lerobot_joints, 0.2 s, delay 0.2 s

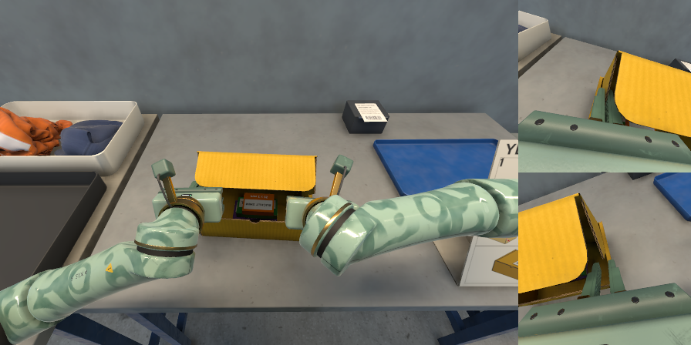R joints 77 32 -93 135 72 -133 150, 439 -108 120, 72 -7 -69, -10 -100 0, 15. L joints 38 32 -60 133 17 -107 100, 484 119 139, 92 -2 -40, -1 -100 3, 3. Torso joints 337. Base. Head 0 46. Camera 147 0 515, 70 0 -72, 0 -100 0
{"right_j1.pos": 77.3, "right_j2.pos": 31.7, "right_j3.pos": -92.8, "right_j4.pos": 134.7, "right_j5.pos": 72.2, "right_j6.pos": -132.6, "right_j7.pos": 150.1, "right_grip.pos": 14, "left_j1.pos": 37.8, "left_j2.pos": 32.0, "left_j3.pos": -60.4, "left_j4.pos": 133.2, "left_j5.pos": 17.5, "left_j6.pos": -107.4, "left_j7.pos": 99.8, "left_grip.pos": 2, "t1.pos": 337.5, "forward.pos": 0.0, "left.pos": 0.0, "turn_left.pos": 0.0, "pan.pos": -0.1, "tilt.pos": 45.8}

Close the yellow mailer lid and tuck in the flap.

{"right_j1.pos": 80.7, "right_j2.pos": 43.7, "right_j3.pos": -87.3, "right_j4.pos": 134.8, "right_j5.pos": 75.5, "right_j6.pos": -108.3, "right_j7.pos": 104.3, "right_grip.pos": 20, "left_j1.pos": 37.8, "left_j2.pos": 31.8, "left_j3.pos": -60.4, "left_j4.pos": 132.7, "left_j5.pos": 17.2, "left_j6.pos": -107.3, "left_j7.pos": 100.0, "left_grip.pos": 3, "t1.pos": 337.4, "forward.pos": 0.1, "left.pos": 0.1, "turn_left.pos": 0.0, "pan.pos": -0.1, "tilt.pos": 45.8}
